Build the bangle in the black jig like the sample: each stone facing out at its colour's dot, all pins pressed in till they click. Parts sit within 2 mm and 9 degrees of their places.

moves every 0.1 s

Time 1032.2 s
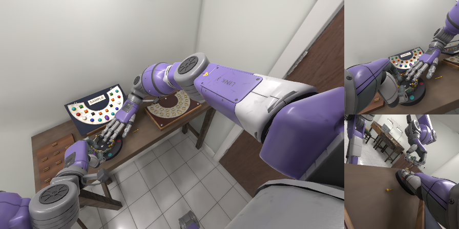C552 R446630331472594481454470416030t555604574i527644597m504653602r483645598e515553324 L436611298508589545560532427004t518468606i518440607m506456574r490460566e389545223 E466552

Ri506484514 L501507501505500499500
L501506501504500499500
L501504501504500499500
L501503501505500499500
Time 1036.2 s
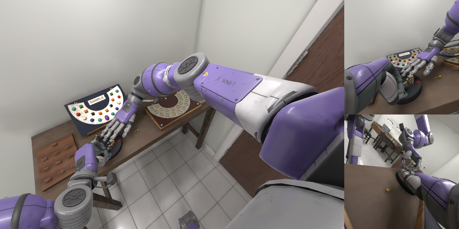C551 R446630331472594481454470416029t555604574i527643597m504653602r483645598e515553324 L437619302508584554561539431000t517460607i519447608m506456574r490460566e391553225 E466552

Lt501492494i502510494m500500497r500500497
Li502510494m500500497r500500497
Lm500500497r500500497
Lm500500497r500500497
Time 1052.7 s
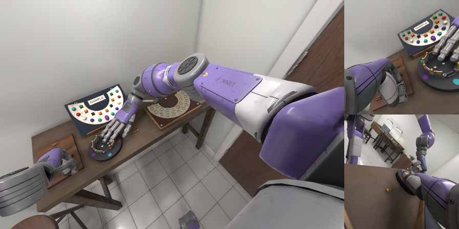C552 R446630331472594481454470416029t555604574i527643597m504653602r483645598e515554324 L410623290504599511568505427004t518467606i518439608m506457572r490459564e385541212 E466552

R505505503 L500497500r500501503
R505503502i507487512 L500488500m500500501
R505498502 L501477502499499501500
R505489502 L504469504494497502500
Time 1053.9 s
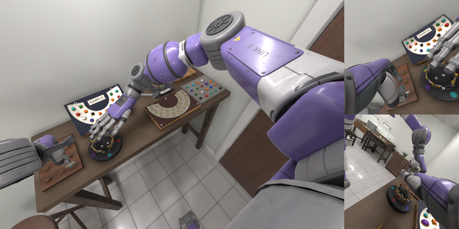C552 R449611321478595477440469427029t555604574i527642598m504653602r483645598e529535332 L412607291500600500572500431004t518467606i518439608m506457574r490460566e385532218 E466552

hold
hold
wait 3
L500500499
hold
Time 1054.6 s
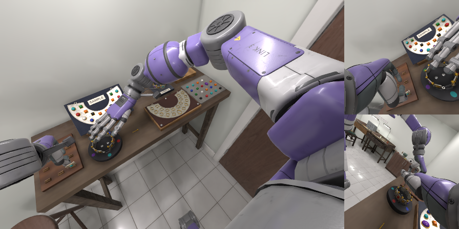C552 R449611321478595477440468427030t555604574i527644597m504653602r483645598e530535332 L412607291500600500572500431004t518467606i518439608m506457574r490460566e386532218 E466552

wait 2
Ri500502498
Rt501497504i501495505m500487511r500496504
Rt498490512i502488512m500440525r502462522
Rt491483517i502475520m501397499r505411511
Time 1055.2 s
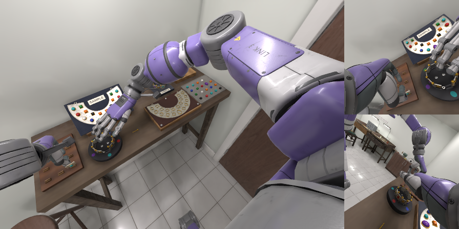C552 R449611321478595477440468427012t554598582i528634608m505616624r484623614e530535332 L412607291500600500572500431004t518467606i518439608m506457574r490460566e385532218 E466552

Rt481479515i502479515m501406455r507400466
Rt480485509i501484509m497447439r506434439
Rt487492503i500493503m499488463
Rt495497500i500498500m501499487
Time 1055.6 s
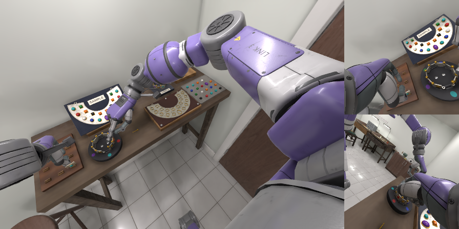C552 R449611321478595477440468427000t533580594i529609623m505540568r490537561e530535332 L412607291500600500572500431004t518467606i518439608m506457574r490460566e385532218 E466552

Rt499497501i500501499m500500495r500501495
R499503500
R498511501498501500500t500498501i500503498
R496518502497502500500t499499500 L502500501
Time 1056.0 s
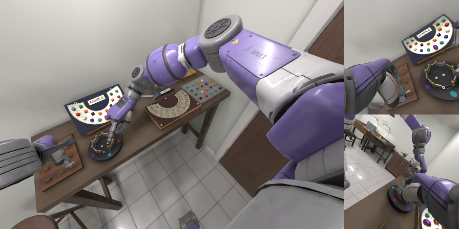C552 R448614321478594475439467428000t533578595i528607624m505540564r490538559e529536332 L412607291500600500572500431004t518467606i518439608m506457574r490460566e385532218 E466552

R496518502498502500500 L509500504499497501500
R497513501499501500500 L518500508498494502500
R499507500 L528500512497491502500
L534501515496489503500e521505551
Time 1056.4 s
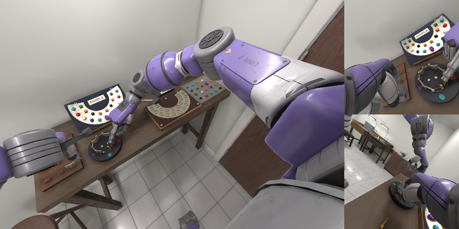C552 R447618321478594474438466429000t532578594i528607624m505540564r490538559e527542331 L420607295498600497578500438004t518467606i518439608m506457574r490460566e388533228 E466552

L536503516495488503500e527507554
L537506516495488503500e531510552
L534511514495489503500
Ri501503498 L529511513496490503500
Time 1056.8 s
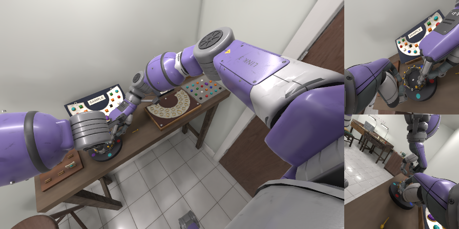C552 R447619321478594474438466429000t532578594i528607624m505540564r490538559e526542331 L434610300494599489587500451004t518467606i518439608m506457574r490460566e400538248 E466552

Ri501504498 L519510508498493502500
L511507505499496501500
Ri500504498
hold
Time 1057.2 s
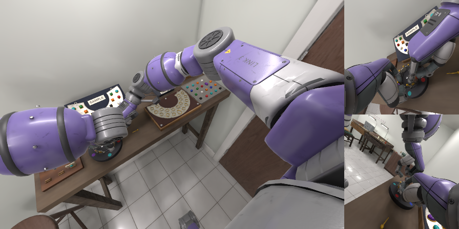C552 R447619321478594474438466429000t532578594i528607624m505540564r490538559e527542331 L438612302493599487590500456004t518467606i518439608m506457574r490460566e406542255 E466552

hold
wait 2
L500500500
R500500499
R500500498
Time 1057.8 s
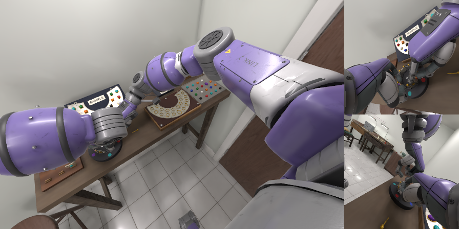C552 R447619321478594474438466429000t532578594i528607624m505540564r490538559e527542331 L438612302493599487590500456004t518467606i518439608m506457574r490460566e406542255 E466552

R500502498
R500503499
R500505500
R499504500
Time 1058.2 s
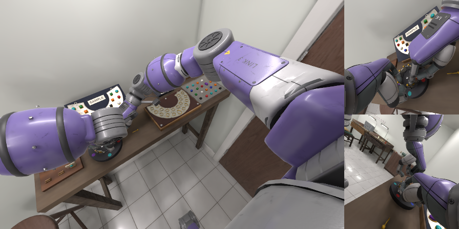C552 R447620321478594474438466429000t532578594i528607624m505540564r490538559e526542331 L438612302493599488590500456004t518467606i518439608m506457574r490460566e406542255 E466552

Ri501503498
Ri501503498
Ri501503497
hold
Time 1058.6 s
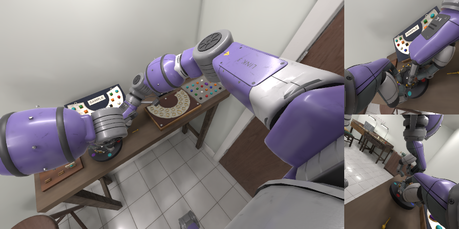C552 R447620320478594474438466429000t532578594i529609623m505540564r490538559e526543330 L438612302493599487590500456004t518467606i518439608m506457574r490460566e406542255 E466552

Ri500503497
Ri500502497
Ri500501500
R500502500i500499501
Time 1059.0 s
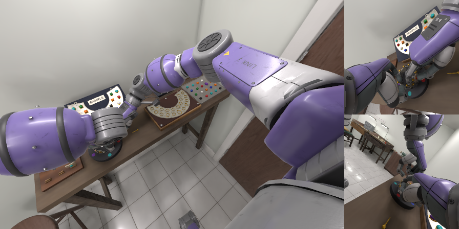C552 R447620320478594474438466429000t532578594i529611620m505540564r490538559e526543330 L438612302493599487590500456004t518467606i518439608m506457574r490460566e406542255 E466552

R500503500i500499501
R500504500i500499501
R500504500i500499501
hold
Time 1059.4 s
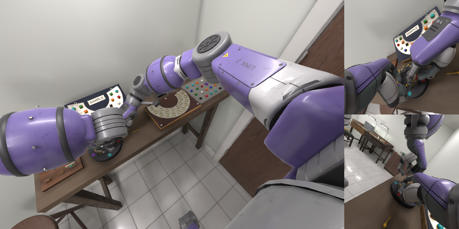C552 R447621321478594474438466429000t532578594i529612621m505540564r490538559e526544330 L438612302493599488590500456004t518467606i518439608m506457574r490460566e406542255 E466552

R500503499i500497501
hold
hold
R501504500i500496502
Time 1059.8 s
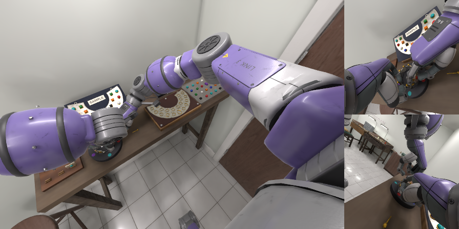C552 R447621321477594474438465429000t532578594i529612621m505540564r490538559e526544330 L438612302493599487590500456004t518467606i518439608m506457574r490460566e406542255 E466552

R502505501
R502506502i499495502
R502507502
R501506502i499492503
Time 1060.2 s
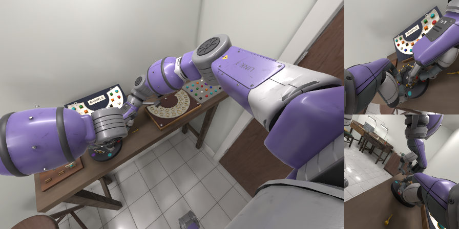C552 R448622321477593473439465430000t532578594i529616619m505540564r490538559e526545330 L438612302493599488590500456004t518467606i518439608m506457574r490460566e406542255 E466552

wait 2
Ri499490504
Ri499489504 L500500501500499500500
Ri499488504 L500502501500496499500
Ri498487505 L500505502500493499500
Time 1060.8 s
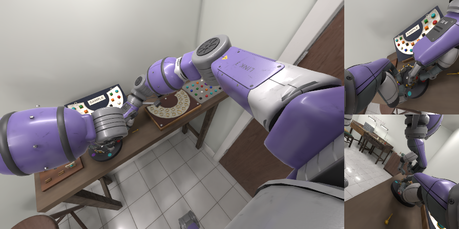C552 R448622321477593473439464430000t532578594i530615619m505540564r490538559e526545330 L438613302494599487591500458004t518467606i518439608m506457574r490460566e406542255 E466552

Ri498486505 L500506503500492500500
L500506503500493500500
Ri498485505 L500506502500495500500
Ri498484505 L499506501500497500500
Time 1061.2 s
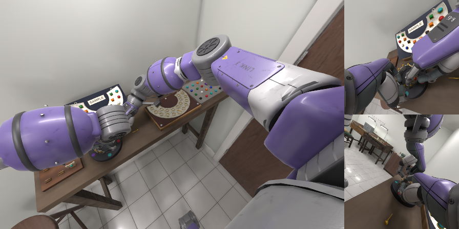C552 R447622321477593473439464430000t532578594i529614620m505540564r490538559e526545330 L438615303496599487594500467004t518467606i518439608m506457574r490460566e408545256 E466552

Ri498483505 L500507500500497500500
Ri498483505 L500506500
Ri498483505 L500506501
L500506501e501500501
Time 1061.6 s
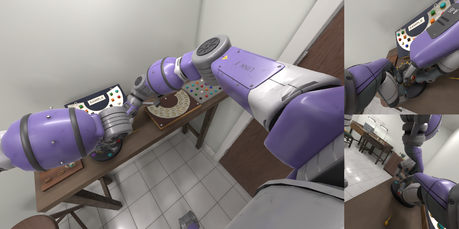C552 R447622321477593472439464430000t532578594i529612620m505540564r490538559e526545330 L438617303496599487595500469004t518467606i518439608m506457574r490460566e409546256 E466552

Ri498483505 L500505501
Ri497482505
hold
Ri497481506
Li500501500
Ri498481506 Lt500496500i501505500
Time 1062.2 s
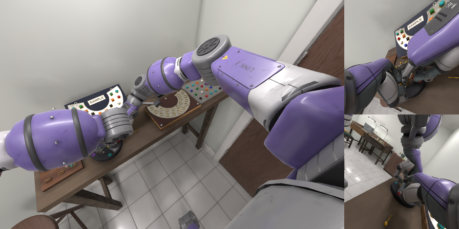C552 R447622321477593472439464430000t532578594i529611621m505540564r490538559e526545330 L438619303496599487595500469004t518467606i518439608m506457574r490460566e409546257 E466552

hold
Lt500496500i501505500
Ri498482505 Lt499502500i500505500
Lt500503500i500505500
